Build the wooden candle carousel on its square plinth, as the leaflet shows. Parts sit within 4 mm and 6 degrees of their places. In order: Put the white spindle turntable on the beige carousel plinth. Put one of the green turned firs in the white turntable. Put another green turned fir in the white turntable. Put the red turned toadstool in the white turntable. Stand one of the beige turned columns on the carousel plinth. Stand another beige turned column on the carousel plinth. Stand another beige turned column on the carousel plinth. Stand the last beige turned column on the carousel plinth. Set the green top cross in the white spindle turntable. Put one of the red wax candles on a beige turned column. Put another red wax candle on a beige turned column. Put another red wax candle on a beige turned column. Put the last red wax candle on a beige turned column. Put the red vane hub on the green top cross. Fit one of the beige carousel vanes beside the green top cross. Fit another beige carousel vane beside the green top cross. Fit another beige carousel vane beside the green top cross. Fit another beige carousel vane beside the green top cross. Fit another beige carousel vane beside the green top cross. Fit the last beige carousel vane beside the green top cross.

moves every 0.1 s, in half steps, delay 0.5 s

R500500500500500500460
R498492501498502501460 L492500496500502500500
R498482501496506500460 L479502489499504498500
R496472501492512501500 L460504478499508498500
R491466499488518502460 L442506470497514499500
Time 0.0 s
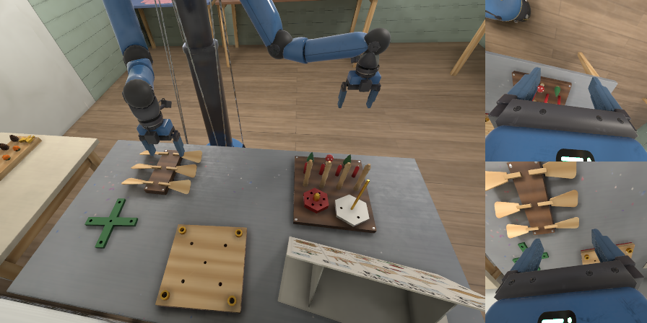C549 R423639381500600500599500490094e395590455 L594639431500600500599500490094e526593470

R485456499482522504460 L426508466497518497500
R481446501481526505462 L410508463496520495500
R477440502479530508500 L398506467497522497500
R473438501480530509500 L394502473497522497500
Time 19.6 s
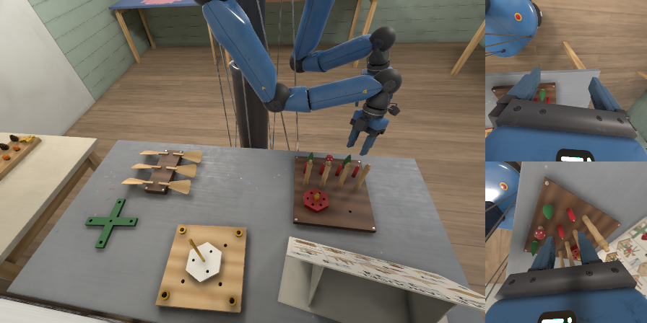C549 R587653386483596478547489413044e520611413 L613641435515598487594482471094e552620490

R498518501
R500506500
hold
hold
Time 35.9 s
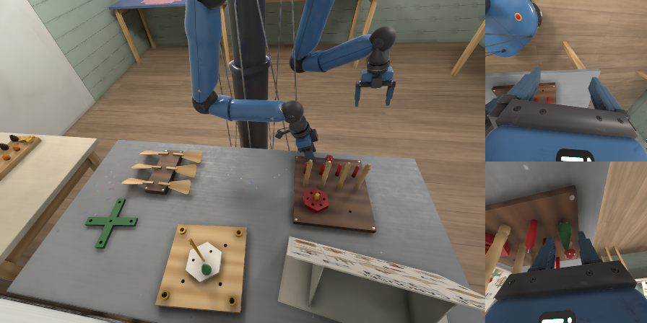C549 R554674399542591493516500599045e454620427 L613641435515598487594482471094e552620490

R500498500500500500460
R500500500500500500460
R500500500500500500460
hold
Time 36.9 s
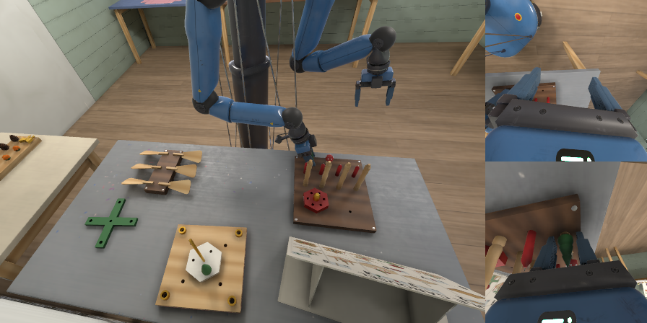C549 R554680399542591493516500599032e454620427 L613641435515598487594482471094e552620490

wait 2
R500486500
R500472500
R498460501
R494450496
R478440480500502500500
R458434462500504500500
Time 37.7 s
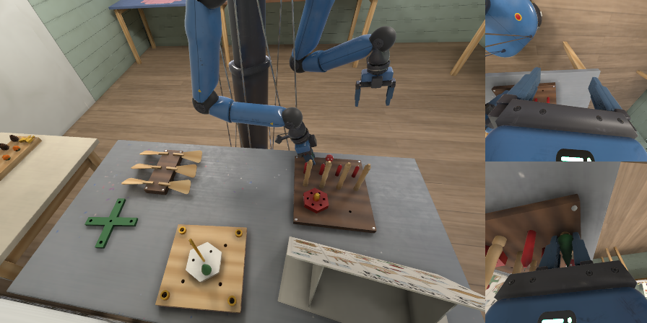C549 R554679399542591493516500599027e454620427 L613641435515598487594482471094e552620490

R442438447500506500500
R430444438500508500500
R425450436498506501500
R425456434498506501500
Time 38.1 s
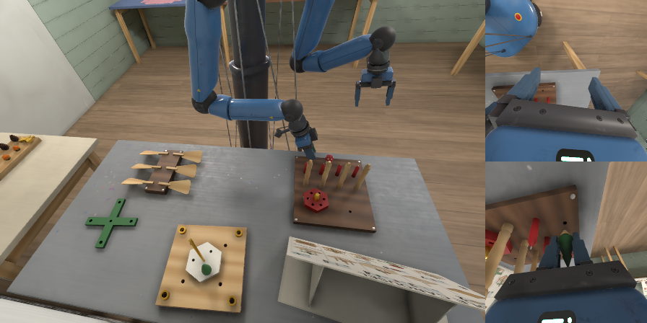C549 R553670398542591493516500599027e454619428 L613641435515598487594482471094e552620490

R423458430498506501500
R423460428501506502500
R423462428501506502500
R421464429
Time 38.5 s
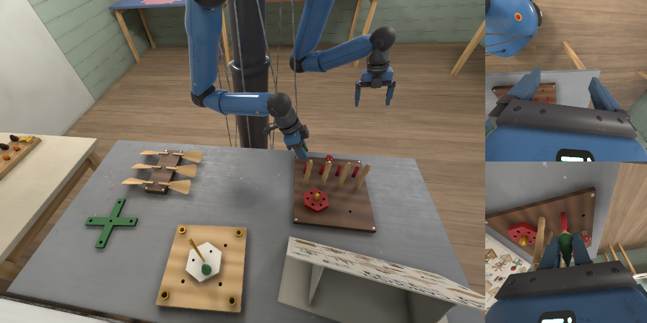C549 R538655384542590491521500598027e453618439 L613641435515598487594482471094e552620490

R419466430498504501500
R420468427498506501500
R424468421496506501500
R427468416492508501500
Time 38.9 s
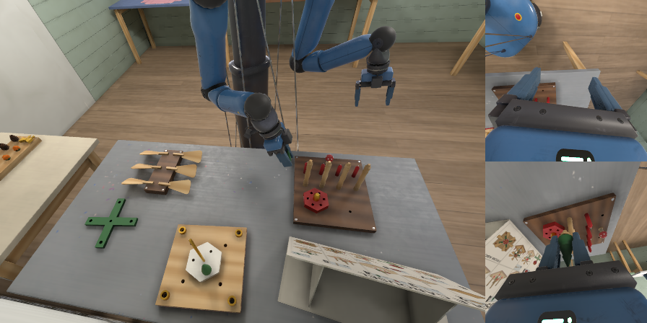C549 R524647371542590490525499597027e461618444 L613641435515598487594482471094e552620490

R432468412489508500500
R435468409487510499500
R433470410485510499500
R430472413485510499500
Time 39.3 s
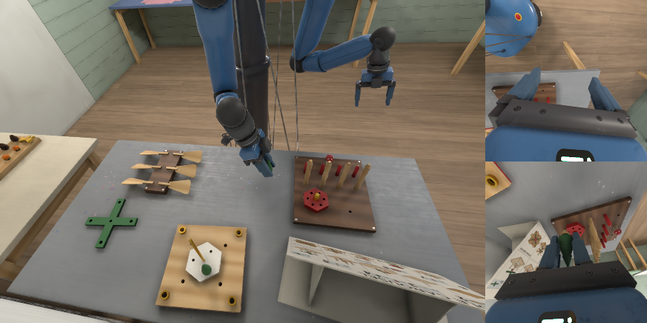C549 R505639353541590487529501596027e475622432 L613641435515598487594482471094e552620490

R427472416487510500500
R423474418492510501500
R420478421494508502500
R417480426495506504500
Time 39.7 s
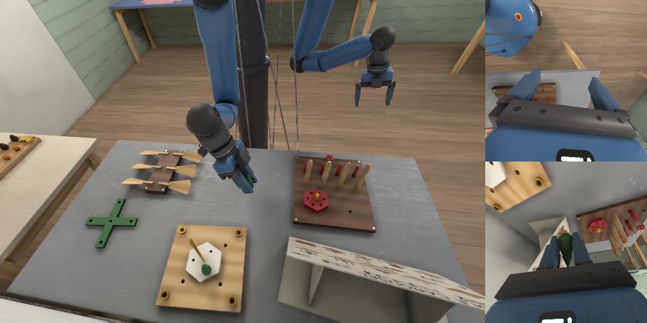C549 R490632334542588476535509593027e475622415 L613641435515598487594482471094e552620490

R414484429499506503500
R411490432503506503500
R408504440508506504500
R413522455513504501500
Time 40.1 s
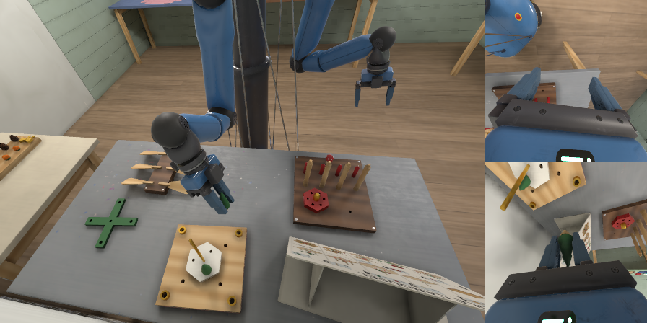C549 R476627318540586468540515590027e471621403 L613641435515598487594482471094e552620490

R448556491519500499500
R483588523521494499500
R500604528515494499500
R504606516506498500500
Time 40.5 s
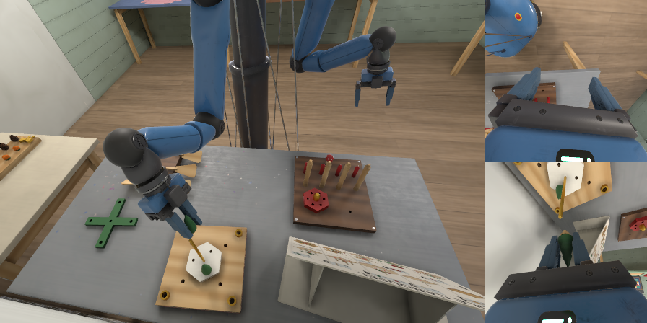C549 R457624302537587468543514589027e462615387 L613641435515598487594482471094e552620490

R503604508503500501500
R501598502
R500582500
R500564500
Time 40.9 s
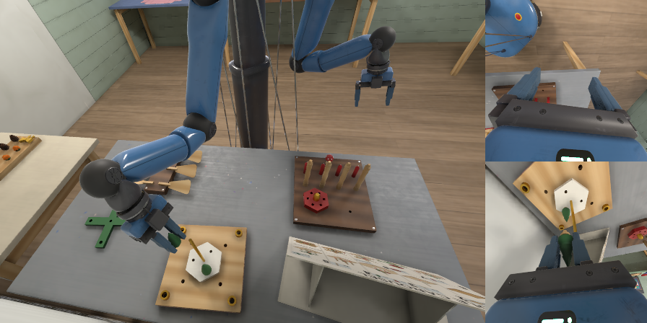C549 R448642302539590481541501591027e457612382 L613641435515598487594482471094e552620490

R500546500
R500530500
R501514502
hold
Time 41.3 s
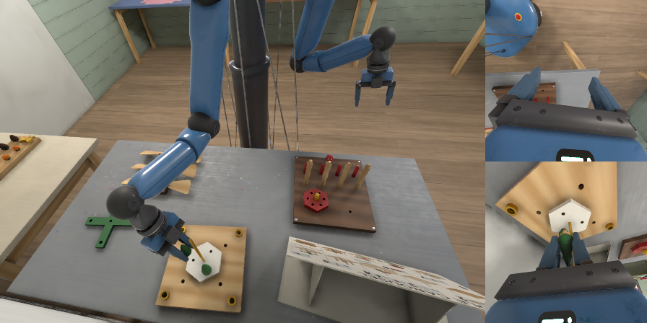C549 R448661303539590483541500591027e459613385 L613641435515598487594482471094e552620490

R500500500
hold
hold
R500502500
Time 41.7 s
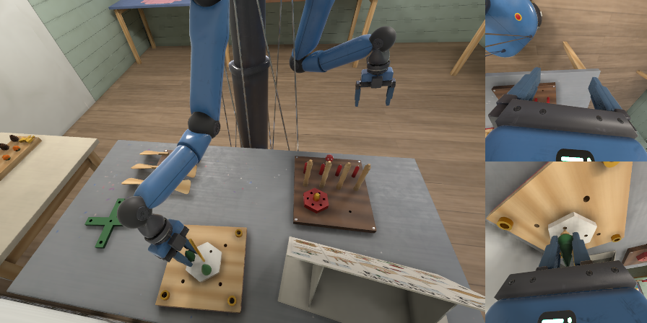C549 R448670303539591483541500591027e459614385 L613641435515598487594482471094e552620490

R502504499
R502508499
R500514500
R498516501
R498514501
R500508500
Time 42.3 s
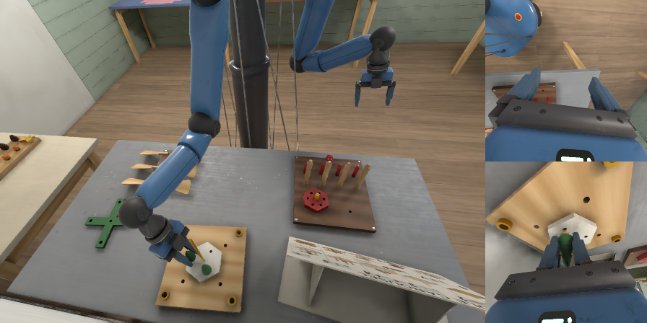C549 R448671303539591483541500591027e459614385 L613641435515598487594482471094e552620490

hold
hold
hold
R500502500500500500510
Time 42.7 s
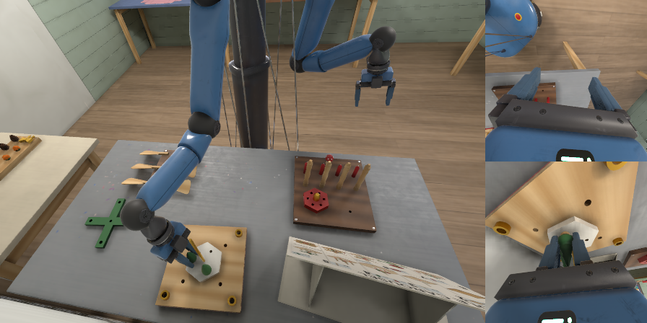C549 R448674303539591483541500591027e459614385 L613641435515598487594482471094e552620490

R500502500500500500508
hold
hold
hold
hold
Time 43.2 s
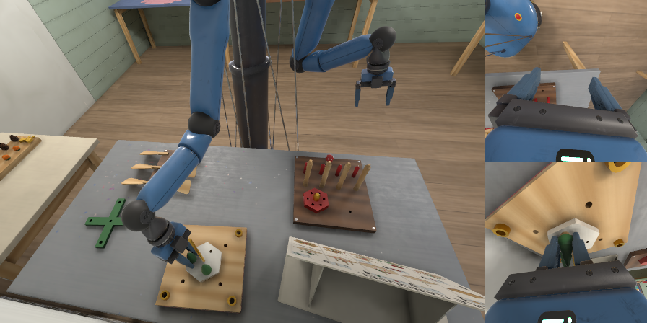C549 R448674303539591482541500591027e459614385 L613641435515598487594482471094e552620490

hold
hold
hold
hold
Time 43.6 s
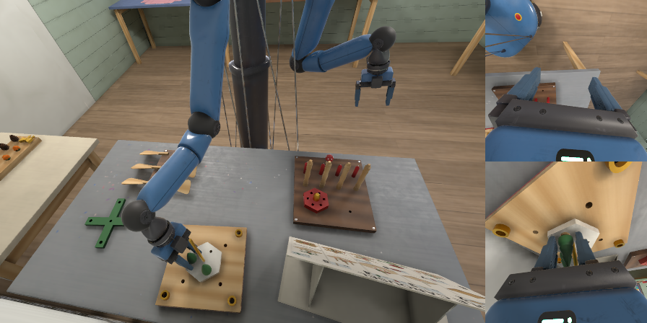C549 R448675303539591482541500591037e459614385 L613642435515598487594482471094e552620490

R500484500
R500468500
R500448500
R500432500500500500512
R500414500
R500400500
